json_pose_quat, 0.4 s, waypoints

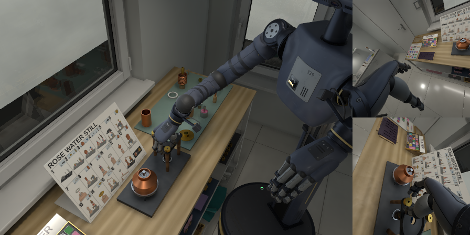R 563 -142 175, -9 -15 -98, 96 24 -12, 34, tips 15 22 125, 24 71 126, 6 71 125, -10 40 66, -22 39 59. L 411 353 520, 0 0 -100, -100 0 0, 96, tips 15 12 123, 21 -106 124, 4 -106 125, -13 -107 122, -28 -104 102. Base. Camera 810 645 1077, -26 -70 -66, -94 33 2
{"right": {"position": [0.563, -0.142, 0.175], "rotation": [0.012, 0.609, 0.788, -0.087], "gripper": 0.034, "thumb": [0.015, 0.022, 0.125], "index": [0.024, 0.071, 0.126], "middle": [0.006, 0.071, 0.125], "ring": [-0.010, 0.040, 0.066], "little": [-0.022, 0.039, 0.059]}, "left": {"position": [0.411, 0.353, 0.520], "rotation": [0.002, 0.708, -0.706, 0.000], "gripper": 0.096, "thumb": [0.015, 0.012, 0.123], "index": [0.021, -0.106, 0.124], "middle": [0.004, -0.106, 0.125], "ring": [-0.013, -0.107, 0.122], "little": [-0.028, -0.104, 0.102]}, "base": [0.000, 0.000, 0.000]}

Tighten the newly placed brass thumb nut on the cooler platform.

{"right": {"position": [0.563, -0.144, 0.175], "rotation": [0.012, 0.609, 0.788, -0.086], "middle": [0.006, 0.072, 0.125], "little": [-0.021, 0.039, 0.059]}, "left": {"position": [0.410, 0.351, 0.521]}}
